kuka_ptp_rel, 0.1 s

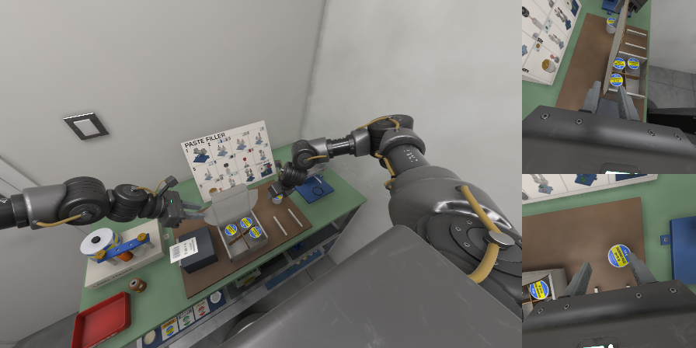R joints 79 53 -105 111 -53 -31 -46, 523 -328 92, 39 4 -92, 12 -99 0, 66. L joints 96 23 -120 103 -18 7 -98, 510 -6 198, 1 -69 -72, -100 -2 1, 30. Torso joints 861. Base. Camera 122 -39 709, 62 -33 -71, -47 -88 0

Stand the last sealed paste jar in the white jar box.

R: PTP_REL {A1 -0.35, A2 0.10, A3 0.13, A4 -1.09, A5 0.31, A6 0.20, A7 0.29}
L: PTP_REL {A1 0.01, A2 -0.03, A3 0.01, A4 0.04, A5 -0.02, A6 -0.06, A7 0.03}
